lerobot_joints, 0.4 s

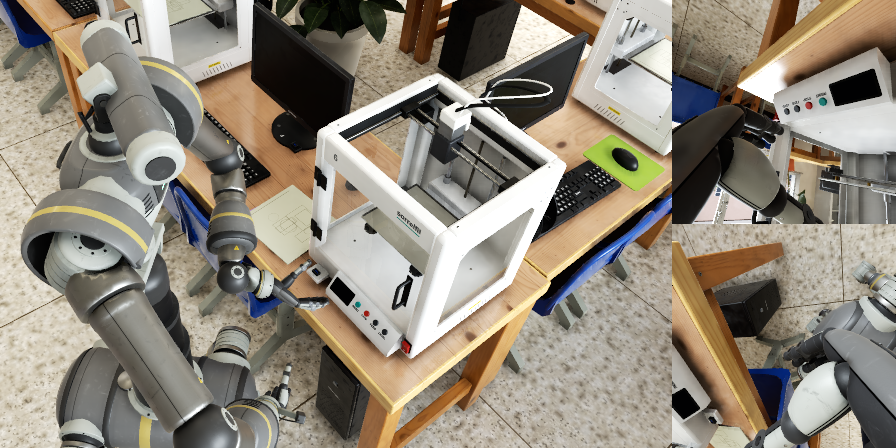R joints 66 42 -137 92 -130 -15 1, 366 -98 122, 16 98 -9, -2 -9 -100, 81, tips 13 -10 103, 17 87 105, 4 89 106, -10 90 102, -23 88 86. L joints 17 33 -82 106 -49 -82 -33, 400 127 195, 82 56 13, -46 50 74, 81, tips 13 10 103, 18 -89 104, 3 -89 106, -11 -90 102, -23 -86 87. Torso joints 411. Camera 437 -799 1472, 0 66 -75, 99 9 8
{"right_j1.pos": 65.7, "right_j2.pos": 42.4, "right_j3.pos": -136.9, "right_j4.pos": 92.4, "right_j5.pos": -130.0, "right_j6.pos": -15.1, "right_j7.pos": 0.9, "right_grip.pos": 100, "right_thumb_x.pos": 12.8, "right_thumb_y.pos": -10.3, "right_thumb_z.pos": 103.1, "right_index_x.pos": 17.4, "right_index_y.pos": 87.5, "right_index_z.pos": 104.8, "right_middle_x.pos": 3.5, "right_middle_y.pos": 89.4, "right_middle_z.pos": 105.5, "right_ring_x.pos": -10.3, "right_ring_y.pos": 90.1, "right_ring_z.pos": 102.5, "right_little_x.pos": -23.4, "right_little_y.pos": 88.1, "right_little_z.pos": 85.6, "left_j1.pos": 17.4, "left_j2.pos": 33.2, "left_j3.pos": -82.2, "left_j4.pos": 106.5, "left_j5.pos": -49.2, "left_j6.pos": -82.3, "left_j7.pos": -33.5, "left_grip.pos": 100, "left_thumb_x.pos": 12.6, "left_thumb_y.pos": 10.1, "left_thumb_z.pos": 103.3, "left_index_x.pos": 17.6, "left_index_y.pos": -89.1, "left_index_z.pos": 104.2, "left_middle_x.pos": 3.0, "left_middle_y.pos": -89.4, "left_middle_z.pos": 105.6, "left_ring_x.pos": -10.5, "left_ring_y.pos": -90.0, "left_ring_z.pos": 102.2, "left_little_x.pos": -23.1, "left_little_y.pos": -86.4, "left_little_z.pos": 86.6, "t1.pos": 410.5}

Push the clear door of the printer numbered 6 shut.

{"done": true}
